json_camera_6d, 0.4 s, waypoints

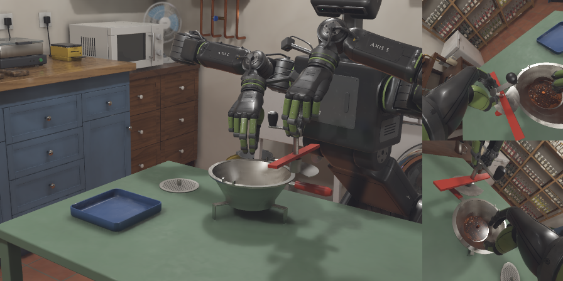R 100 15 1351, -1 99 15, -32 14 -94, 39, tips 15 20 124, 24 74 126, 7 74 125, -10 41 66, -21 39 59. L 185 -24 1187, -5 96 29, 58 -21 79, 15, tips 15 -31 124, 24 -61 126, 6 -62 125, -10 -42 56, -22 -42 51. Base. Camera 531, 2 -96 -27
{"right": {"position": [0.100, 0.015, 1.351], "rotation": [0.946, 0.054, -0.319, -0.324, 0.138, -0.936], "gripper": 0.039, "thumb": [0.015, 0.020, 0.124], "index": [0.024, 0.074, 0.126], "middle": [0.007, 0.074, 0.125], "ring": [-0.010, 0.041, 0.066], "little": [-0.021, 0.039, 0.059]}, "left": {"position": [0.185, -0.024, 1.187], "rotation": [-0.811, -0.211, 0.546, 0.583, -0.207, 0.786], "gripper": 0.015, "thumb": [0.015, -0.031, 0.124], "index": [0.024, -0.061, 0.126], "middle": [0.006, -0.062, 0.125], "ring": [-0.010, -0.042, 0.056], "little": [-0.022, -0.042, 0.051]}, "base": [0.000, 0.000, 0.000]}

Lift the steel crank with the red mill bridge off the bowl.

{"right": {"position": [0.099, 0.051, 1.316], "rotation": [0.906, 0.130, -0.403, -0.423, 0.240, -0.874], "gripper": 0.039, "thumb": [0.014, 0.020, 0.124], "index": [0.024, 0.074, 0.126], "middle": [0.007, 0.075, 0.125], "ring": [-0.010, 0.041, 0.066], "little": [-0.021, 0.039, 0.060]}, "left": {"position": [0.235, -0.009, 1.137], "rotation": [-0.811, -0.210, 0.546, 0.583, -0.208, 0.786], "gripper": 0.000, "thumb": [0.018, -0.055, 0.115], "index": [0.022, -0.049, 0.121], "middle": [0.005, -0.050, 0.120], "ring": [-0.011, -0.042, 0.056], "little": [-0.021, -0.041, 0.052]}, "base": [0.000, 0.000, 0.000]}
